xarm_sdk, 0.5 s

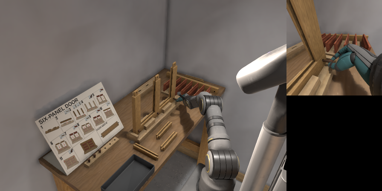R 516 -522 59, 76 -4 -64, -2 -100 3, 1, tips 13 30 104, 14 51 105, 5 37 53. Base. Camera -64 662 979, 48 -67 -56, -81 -58 0
arm.set_servo_cartesian([516.0, -522.3, 59.3, 177.2, -49.8, 1.0])
arm.set_gripper_position(11)
arm.move_thumb(13.0, 30.2, 103.8)
arm.move_index(13.6, 50.5, 104.6)
arm.move_middle(5.1, 37.2, 53.5)
base.move(0.0, 0.0, 0.0)

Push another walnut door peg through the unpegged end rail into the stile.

arm.set_servo_cartesian([522.6, -522.1, 58.8, 176.8, -49.4, 0.7])
arm.set_gripper_position(4)
arm.move_thumb(13.9, 40.2, 100.3)
arm.move_index(14.3, 40.6, 101.8)
arm.move_middle(5.0, 37.2, 53.4)
base.move(-0.1, 0.2, 0.0)
